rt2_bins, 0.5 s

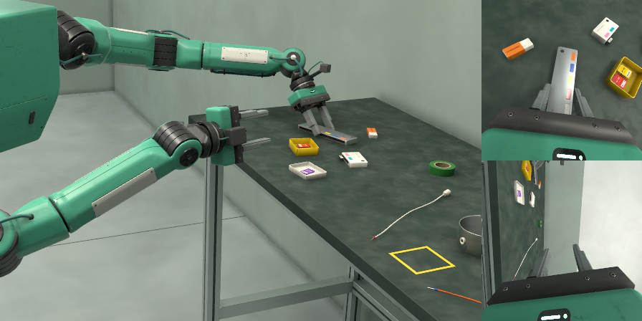R 633 231 1052, 30 95 -2, -21 8 98, 46. L 485 809 866, 62 -17 -77, -26 -97 1, 46. Camera 1418 -1087 1553, -50 79 -35, 84 54 3

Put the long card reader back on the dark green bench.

0 128 128 128 128 128 128 149 128 128 128 129 128 128 70
